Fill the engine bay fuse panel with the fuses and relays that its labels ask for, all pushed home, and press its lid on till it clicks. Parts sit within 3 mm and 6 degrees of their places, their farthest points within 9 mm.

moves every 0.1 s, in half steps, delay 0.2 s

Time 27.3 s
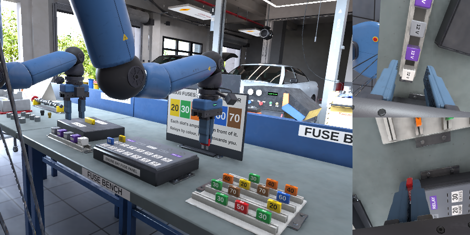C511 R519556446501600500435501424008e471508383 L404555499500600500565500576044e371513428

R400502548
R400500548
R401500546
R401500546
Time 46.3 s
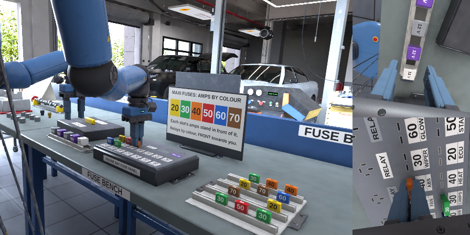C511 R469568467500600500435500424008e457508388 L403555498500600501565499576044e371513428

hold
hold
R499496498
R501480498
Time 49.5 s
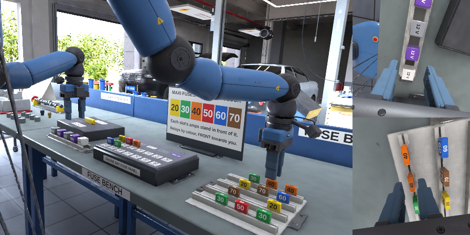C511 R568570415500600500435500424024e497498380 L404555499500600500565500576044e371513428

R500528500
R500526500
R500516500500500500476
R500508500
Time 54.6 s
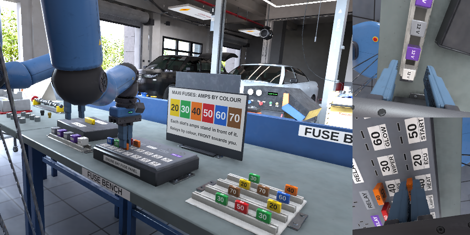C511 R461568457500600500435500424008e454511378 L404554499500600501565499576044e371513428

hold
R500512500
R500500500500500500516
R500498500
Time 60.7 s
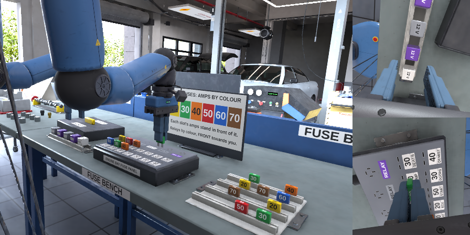C511 R487556447501600500435500424008e458512374 L404555499500600500565500576044e371513428

R453524562
R472528536
R491526512
R500516500
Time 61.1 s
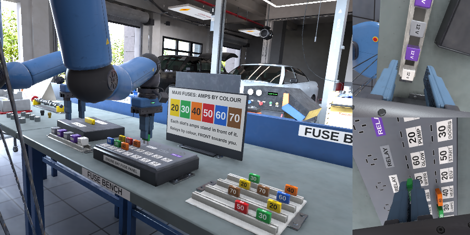C511 R477561460500600500435500424008e458510383 L404555499500600500565500576044e371513428

hold
hold
hold
R499506502
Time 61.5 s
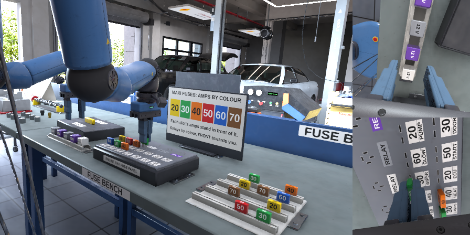C511 R477563460500600500435500424008e458510382 L404555499500600500565500576044e371513428

R499512502
R499512502
R500514500
R500518500
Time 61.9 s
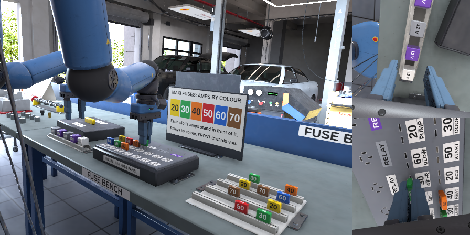C511 R477565460500600500435500424008e458510383 L404555499500600500565500576044e371513428

R500526500
R500528500
R500532500
R500528500
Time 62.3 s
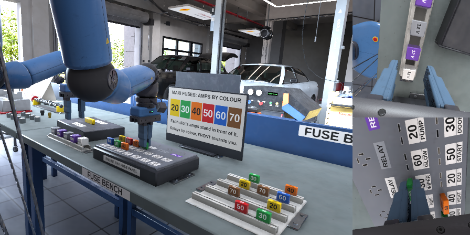C511 R477568460500600500435500424008e458509383 L404554499500600501565499576044e371513428

hold
hold
hold
R500514500
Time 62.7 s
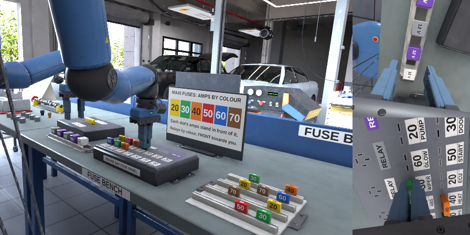C511 R477568460500600500435500424008e458509383 L403554498500600501565499576044e371513428

R500502500498498499516
R500498500
R499498502500500500500
hold
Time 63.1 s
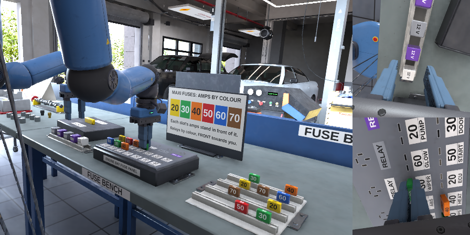C511 R477568460500600499436500423008e458510383 L404555499500600500565500576044e371513428

hold
R500500500
R500498500
R502482499
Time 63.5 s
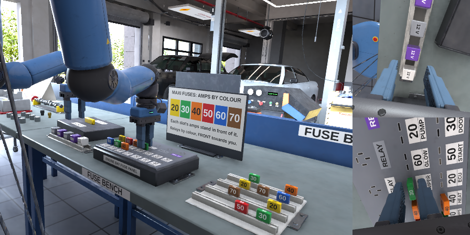C511 R477567460500600500436500424024e458510383 L404555499500600500565500576044e371513428

R508464494
R533462478
R561468458
R578480446
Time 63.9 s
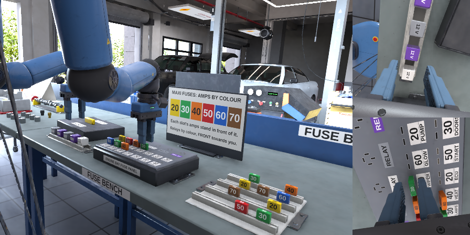C511 R480561458500600500436500423024e459510381 L404555499500600500565500576044e371513428

R588490442
R591496439
R591500439
R590500441
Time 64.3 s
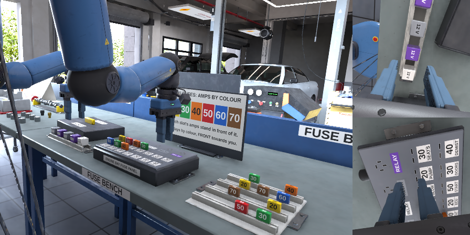C511 R498558446500600500436500424024e462511376 L404555499500600500565500576044e371513428

R590500441
R590500441
R592500442
R592500442
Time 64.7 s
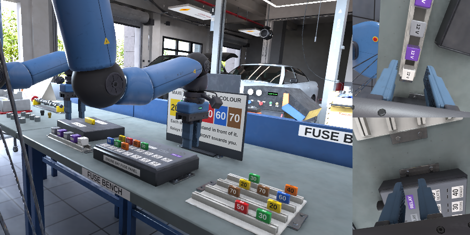C511 R518558433500600500436500424024e466511373 L404555499500600500565500576044e371513428

R592504442
R590512443
R585520444
R568534456
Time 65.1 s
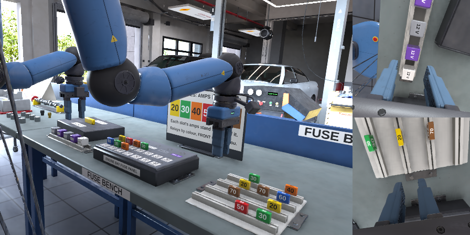C511 R538560420500600500436500424024e473509374 L404555499500600500565500576044e371513428

R546544469
R523540485
R507528498
R500514500
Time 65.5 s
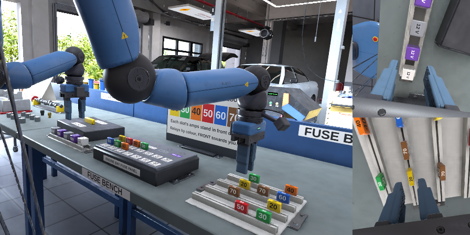C511 R549568412500600500436500424024e479508374 L404555499500600500565500576044e371513428

hold
hold
hold
R500514500
R500528500
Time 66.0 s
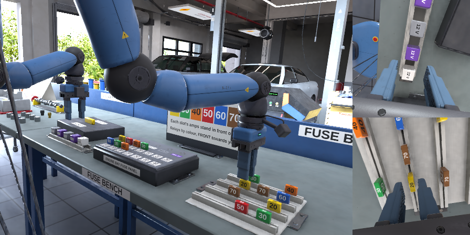C511 R549570412500600500436500424024e479508374 L404555499500600500565500576044e371513428

R500526500
R500516500500500500476
R500510500
R500506500
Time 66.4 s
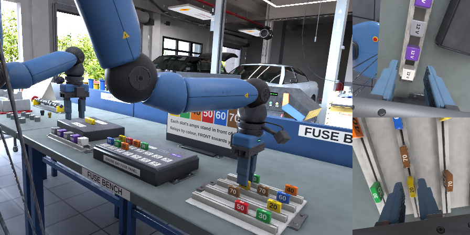C511 R549575412500600500436500424024e480507374 L404555499500600500565500576044e371513428

hold
hold
hold
hold
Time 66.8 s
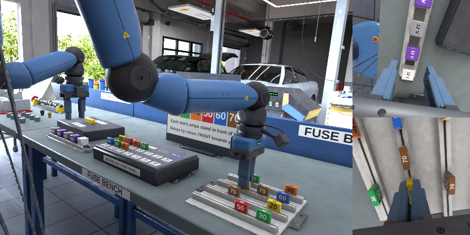C511 R549576412500600500436500424008e480507374 L404555499500600500565500576044e371513428

hold
R500484500
R498464501
R483442508
R467428516
R443434526500500500500
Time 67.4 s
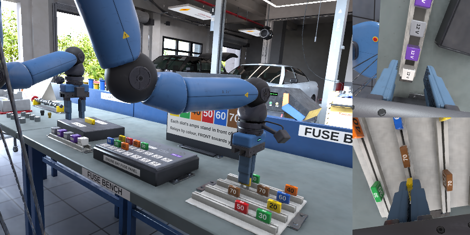C511 R549570413500600500436500424008e478508373 L404555499500600500565500576044e371513428

R420452535
R411470541
R408484544
R405492545
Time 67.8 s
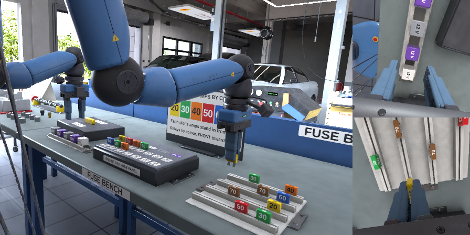C511 R535558419501600500436501424008e469510372 L404555499500600500565500576044e371513428

R406498543
R406500543
R405500545
R405502545
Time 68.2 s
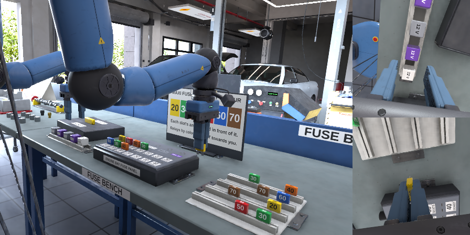C511 R515556429501600500436500424008e461512370 L404555499500600500565500576044e371513428

R405502545
R406502543
R406502543
R406504543
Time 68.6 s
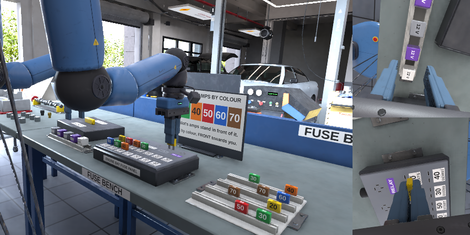C511 R494556439501600500436500424008e457512369 L404555499500600500565500576044e371513428

R410508542
R424518536
R443526528
R469528517
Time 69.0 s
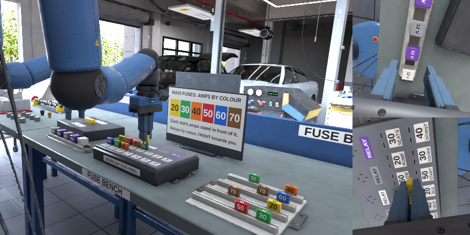C511 R474557448501600500436500423008e455512372 L404555499500600500565500576044e371513428

R492522506
R501512498
R501504498
hold
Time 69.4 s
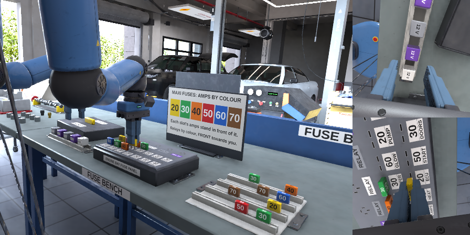C511 R468563451500600500436500424008e455512372 L404555499500600500565500576044e371513428

hold
R500504500
R500510500
R500514500
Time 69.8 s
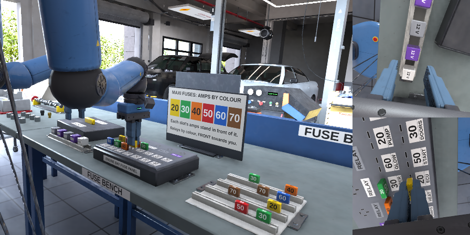C511 R468563451500600500436500424008e455512372 L404555499500600500565500576044e371513428

R500516500
R500518500
R500524500
R500528500
